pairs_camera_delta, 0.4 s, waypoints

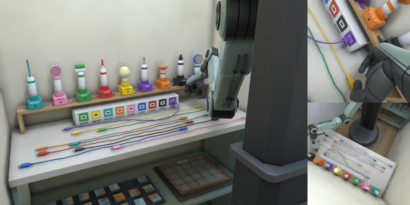R 227 -20 1409, 21 88 42, -74 -14 66, 11, tips 22 35 129, 23 78 131, 8 52 90, -13 48 80. Base. Camera 533, -2 -94 -35

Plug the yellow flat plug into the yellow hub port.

position x=+17 y=+7 z=+23 rotation rx=+7.2 ry=+19.6 rz=+6.7 grip=+1 thumb thumb_x=+0 thumb_y=-1 thumb_z=+0 index index_x=+0 index_y=+0 index_z=+0 middle middle_x=+0 middle_y=+0 middle_z=+0 ring ring_x=+0 ring_y=+0 ring_z=-1 | base forward=+0 left=+0 turn_left=+0.0
